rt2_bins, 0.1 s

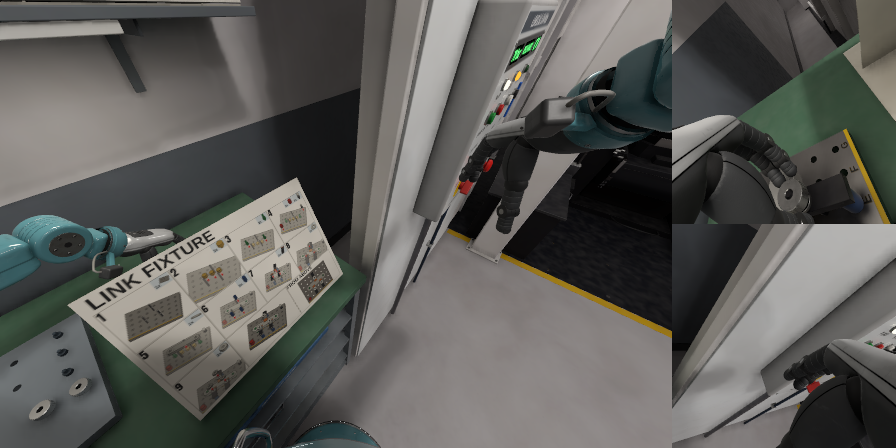R 405 -208 358, 0 0 -100, 100 0 0, 96, tips 15 -12 123, 21 106 124, 4 106 125. L 462 420 91, 0 0 -100, -95 33 0, 36, tips 15 -21 125, 23 -73 126, 7 -72 125. Base. Camera 134 2 557, 72 2 -69, 3 -100 0

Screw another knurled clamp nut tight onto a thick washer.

0 128 128 128 128 128 128 0 128 128 128 128 128 128 128 128 128 131 127 128 128 128 128 158 128 128 128 128 128 128 128 128 128 128 128 128
